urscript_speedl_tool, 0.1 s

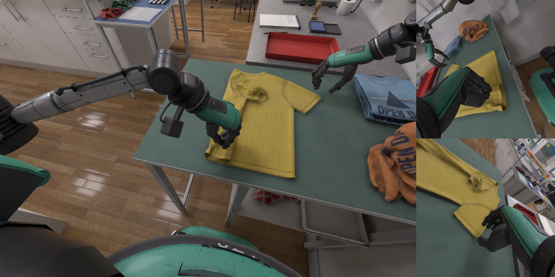R 376 364 453, 1 100 -1, -85 1 53, 28, tips 15 25 124, 21 68 125, 4 69 125, -13 69 122, -28 71 109. L 28 360 238, 0 100 0, -100 0 1, 0, tips 14 -45 122, 23 -52 126, 3 -50 125, -12 -52 122, -28 -54 109. Base. Head 15 50. Camera 1318, -2 82 57, 100 2 0

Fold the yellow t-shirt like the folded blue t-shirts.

speedl(in_tool([0.000, 0.000, 0.000, 0.00, 0.00, 0.00]), a=5) # right
rq_move(181) # right
set_thumb([0.000, 0.000, 0.000]) # right
set_index([0.000, 0.000, 0.000]) # right
set_middle([0.000, 0.000, 0.000]) # right
set_ring([0.000, 0.000, 0.000]) # right
set_little([0.000, 0.000, 0.000]) # right
speedl(in_tool([0.057, -0.155, -0.025, 0.00, 0.01, 0.20]), a=5) # left
rq_move(192) # left
set_thumb([-0.001, 0.053, -0.001]) # left
set_index([-0.006, -0.036, -0.004]) # left
set_middle([0.001, -0.020, -0.005]) # left
set_ring([0.000, -0.053, -0.001]) # left
set_little([0.004, -0.039, -0.004]) # left
set_base([0.000, 0.000, 0.00])
set_head([0.00, 0.00])
